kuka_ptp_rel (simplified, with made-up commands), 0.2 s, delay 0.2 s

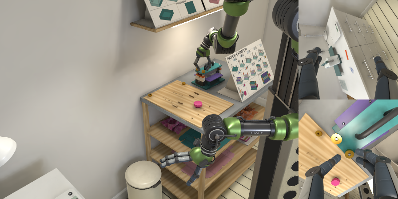R joints 98 26 59 37 -93 80, 63 -750 148, -4 1 -100, -100 -3 4, 35, tips 0 -26 145, 12 26 146, -12 26 147. L joints -5 -26 121 0 -85 0, 416 191 198, 76 -7 -65, -64 6 -76, 126, tips 0 75 145, 12 -74 147, -12 -74 147. Torso joints 838. Base. Camera 556 947 996, -6 -85 -52, -99 10 -6

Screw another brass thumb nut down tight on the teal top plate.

R: PTP_REL {A1 0.00, A2 -0.03, A3 0.06, A4 0.00, A5 -0.02, A6 0.02}
R: GRIP(36.4)
